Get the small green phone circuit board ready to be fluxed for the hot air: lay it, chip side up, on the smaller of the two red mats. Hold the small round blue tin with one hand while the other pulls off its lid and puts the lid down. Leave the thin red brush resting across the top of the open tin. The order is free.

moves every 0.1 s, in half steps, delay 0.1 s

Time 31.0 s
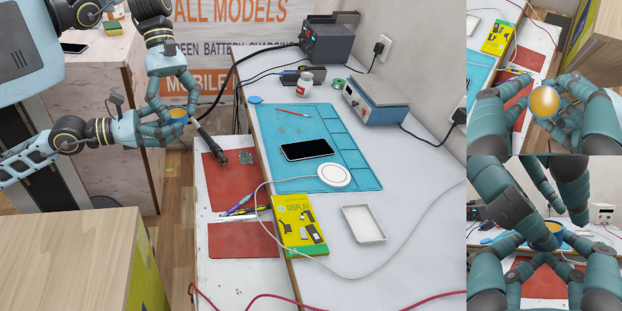C543 R471596376597503525525500403039t519473630i519529631m481505630r481496630e349618340 L473586374525581447409500458035t519526631i519475631m481470632r481529632e456533479

Rt500499500i500501500m500501500r500499500 Lm500510498r500491498
Rt501497500i500503500m500503500r500497500 Lr500490498
Rt500495500i500504500m500505500r500496500 Lm500511498
Rt500483500i500516500m500527500r500473500 Lm500512497r500489498
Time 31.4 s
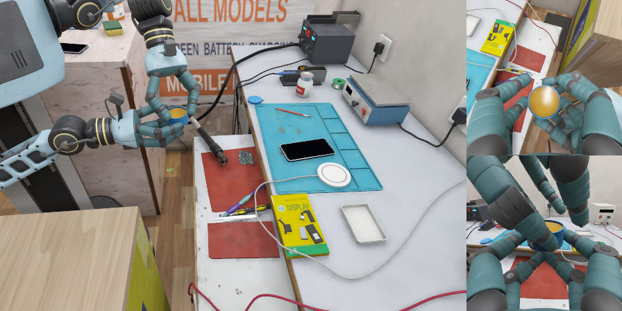C543 R471596376597502525525500403045t519471630i519532631m481507631r481493631e349618340 L473586374525581447409500458035t519526631i519474631m481471632r481529632e456533479

Rt499482500i500519500m500532500r500468501 Lr500488497
Rt499490500i500511500m500527500r500473500 Lm500513497
Rt500501500i500501500 Lm500513497r500487497
Rt500505500i500494500r500493499 Lm500514497r500486497
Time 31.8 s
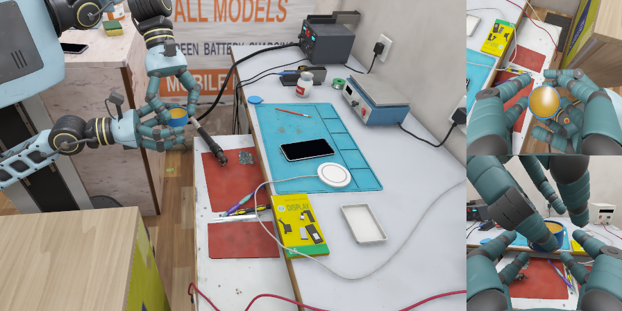C543 R471596376597502525525500403077t519454631i519547631m481535632r481466632e349618340 L473586374525581447409500458035t519526631i519474631m481471632r481529632e456533479

Rr500497500 Lm500515496
Lr500485496
Rr500499500 Lm500516496
Lr500484496
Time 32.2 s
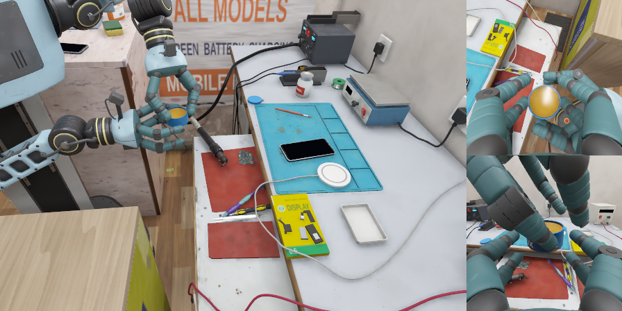C543 R471596376597502525525500403067t519459631i519542631m481541631r481459631e349618340 L473586374525581447409500458035t519526631i519474631m481471632r481529632e456533479

Lm500517495r500483495
hold
R494498500 Lm500518495r500482495
R480498497 L498492500r500481495
R462498491 L500488502m500519495
R437496484 L506488508500496500500m500519494r500480494
R417496477 L519494517500490500500m500520494
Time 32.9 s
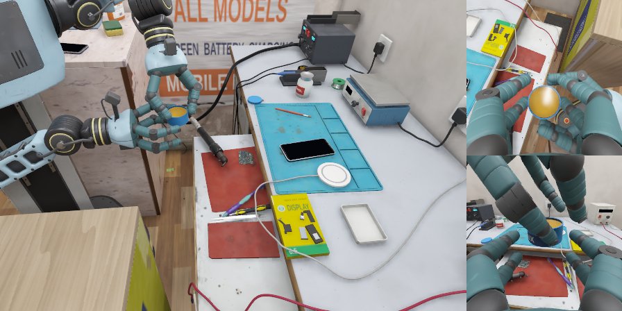C543 R469596376597503525525500403066t519459631i519542631m481541631r481459631e346619340 L474585374524581447409500458035t519526631i519474631m481471631r481529631e456533479

R403490469498496500500 L539510531500480500500r500479494
R401482463496492502500 L558526546500472500500m500521494
R408464451490486506500e446472384 L576540557502464500500r500478494
R418450443484478511500e473448345 L586546567502458500500m500522493r500477493
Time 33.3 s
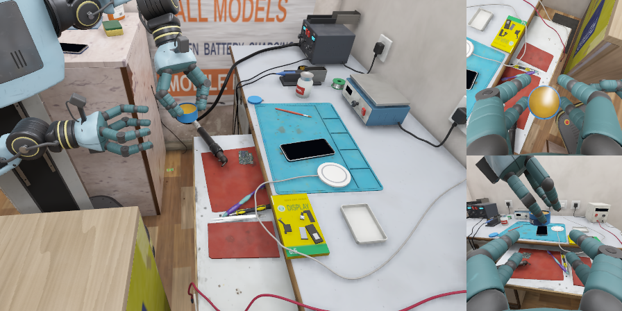C543 R452595371596504527527499404066t519459631i519542631m481541631r481459631e332620333 L480586379529581449414499449035t519526631i519474631m481471631r481529631e455540483

R434436436481470515500 L591550571502456498500m500523493
R448430436479466517500 L591550571502454498500r500476493e481584515
R460426437477466517500 L591550573502454500500m500524493e482554511
R464426437477466517500 L591550573502454500500r500475493
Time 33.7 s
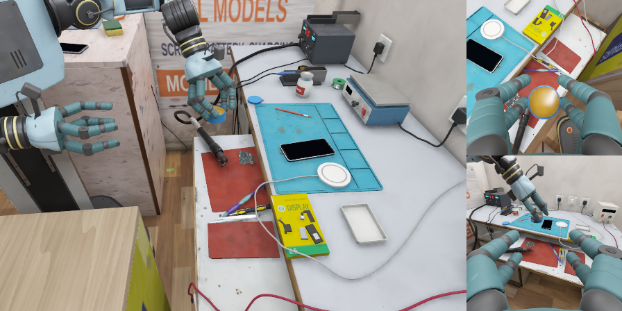C543 R440585360590515541543492410066t519459631i519542631m481541631r481459631e329607303 L497595391541581459430499429035t519526631i519474631m481472631r481529631e452558487

R468430433479464517500 L591548573502454498500m500525492r500475492
R473436427481462515500e489384428 L593548573502454498500r500474492
R481448421484460513500 L593548573502456498500m500526492
R489462416488458508500 L593548573502456500500r500473492
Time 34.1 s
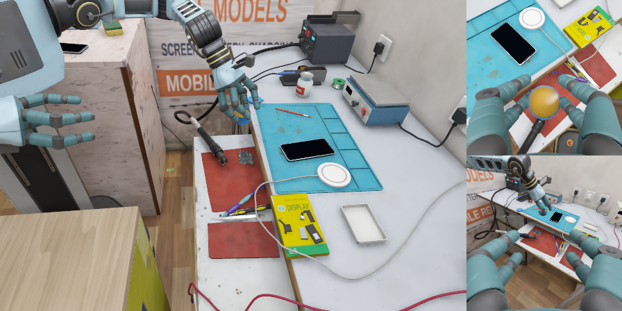C543 R434574349577531556562486423066t519459631i519542631m481541631r481459631e329583282 L514605405550582472453499412035t519526631i519474631m481472631r481529631e450562487

R503486412496456504500 L593546575502454500500r500473491
R515510407504456500500 L593544575502456498500m500527491r500472491
R529540407512456496500 L582548563500462498500m500528491
R539560409518460493500 L570554550500468498500r500471490
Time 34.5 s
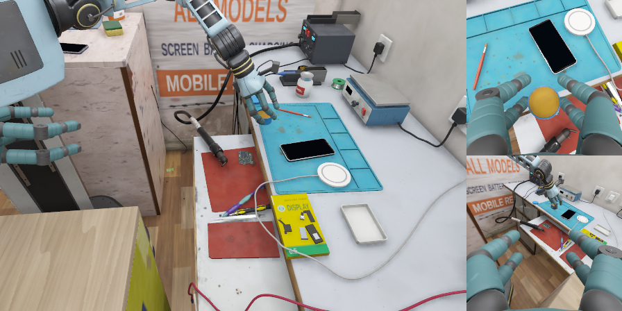C543 R434571334558537573581486443066t519459631i519542631m481541631r481459631e332580280 L532614418555582488479500402035t519526631i519474631m481472631r481528631e456543482

R543570418520464491500 L545560532500478498500
R540566429518468491500 L521560515m500529490
R530554445514476494500 L504550504r500470490
R521538461510484496500 L496536500t500507500i500493500m500524492r500476492
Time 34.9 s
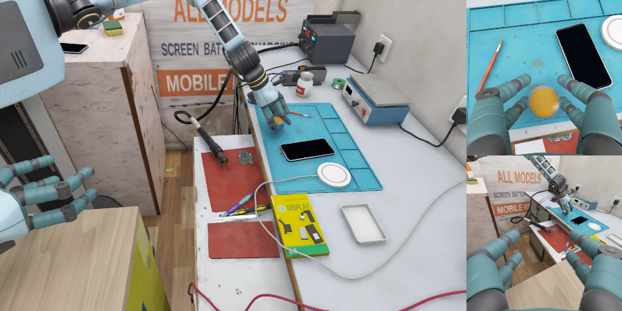C543 R441582318540525588592487462066t519459631i519542631m481541631r481459631e346586285 L542625426557582496494500400035t519526631i519474631m481472631r481528631e463539472

R509520480504492498500 L496518498500500500500t500515500i500485500m500515495r500485495
L496506500t500513500m500513496r500487496
Li500491500m500511496r500489496
R498500500500500500500 Lm500510497r500491497
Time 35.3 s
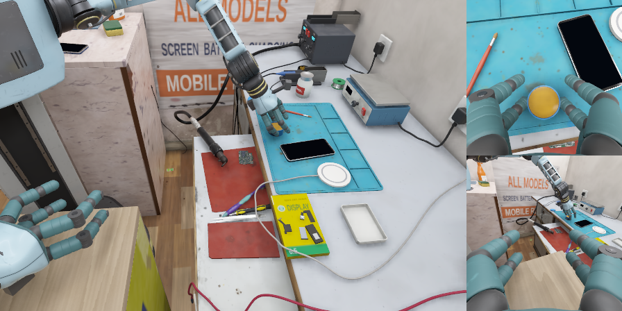C543 R444587313533521592594487469066t519459631i519542631m481541631r481459631e353586287 L542630425557582496494500400058t519538631i519464631m481471631r481528631e464540470

Lm500508498r500493498
L496500500m500506499r500495499
Lm500504499r500497499
Lm500502500r500499500
Lm500500499r500501500
Lm500498500r500503500
Lm500497500r500504500
Lm500495501r500506501
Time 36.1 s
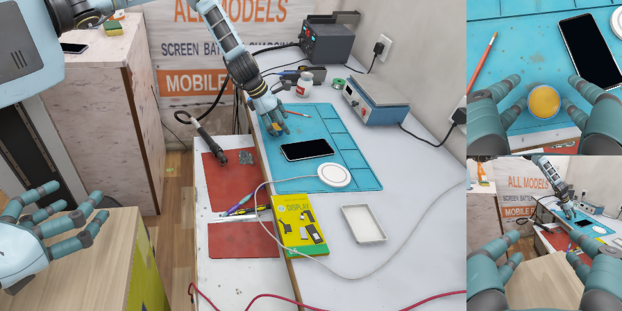C543 R444587313533521592594487469066t519459631i519542631m481541631r481459631e353586287 L542630425557582497494500400064t519540631i519460631m481469630r481531630e464540470

Lm500493501r500507501
Lm500493501r500506501
Lr500504500
hold
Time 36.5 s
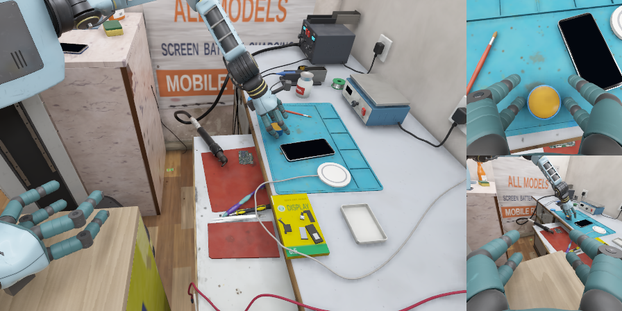C543 R444587313533521592594487469066t519459631i519542631m481541631r481459631e353586287 L542630425557582497494500400064t519540631i519460631m481463631r481538631e464540470

hold
Lr500501500
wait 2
L496484500
L492466500
L488444502
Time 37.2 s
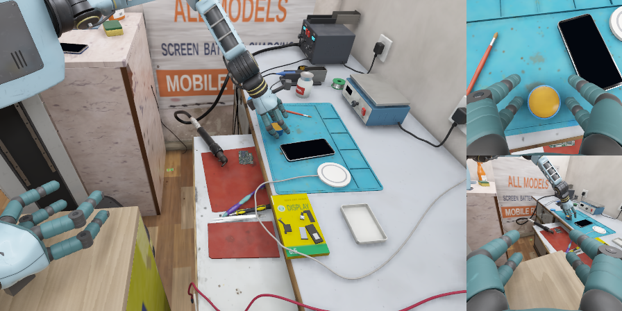C543 R444587313533521592594487469066t519459631i519542631m481541631r481459631e353586287 L542629426557582497494500400064t519540631i519460631m481460631r481540631e464540470

L480432501t500495500i500505500m500505500r500495500
L462442501500504500500
L446458500500506500500t500495500i500505500r500495500e454562568
L432472492500510500500t500499500i500502500r500498500e437644576
